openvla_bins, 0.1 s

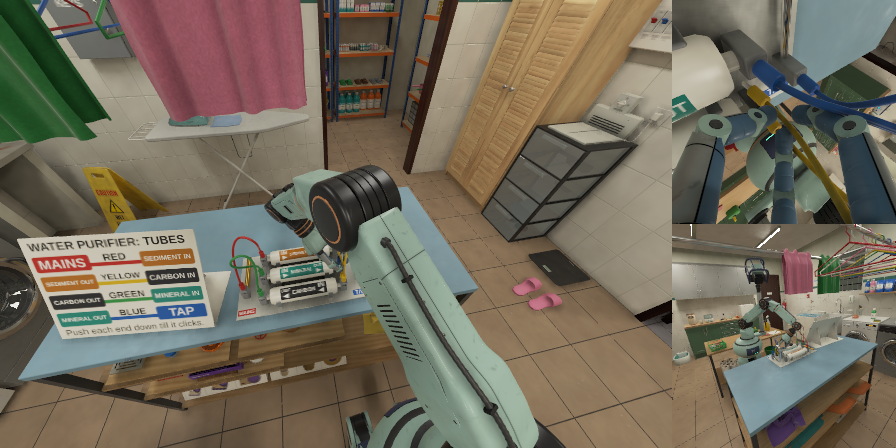R 14 125 701, 64 69 32, 65 -27 -71, 16, tips 0 -16 146, 14 9 147, -14 8 146. Base. Head -12 46. Camera 687, 0 -70 -72

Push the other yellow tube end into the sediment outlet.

128 126 127 128 128 128 32 128 128 128 128 128 128 128 128 128 128 128 128 128 128
